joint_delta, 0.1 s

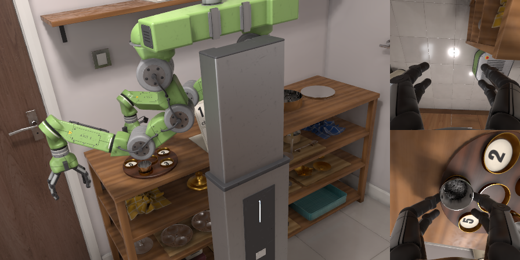R joints -40 44 6 39 145 109 -11, 519 171 51, -1 0 -100, -96 -27 1, 51, tips 18 -31 146, 18 37 148, -18 41 147, -18 -41 147. L joints 59 -20 64 69 59 -147 91, 278 526 121, 0 0 -100, 1 -100 0, 99, tips 18 58 147, 18 -58 147, -18 -58 146, -18 58 146. Torso joints 758. Base. Camera -966 644 883, 79 -42 -45, -51 -85 -9

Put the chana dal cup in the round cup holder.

R500501500499500499500501t500500500i500502500m500502500r500499500 L500500500500500500500501t500500500i500500500m500500500r500500500 B500500500
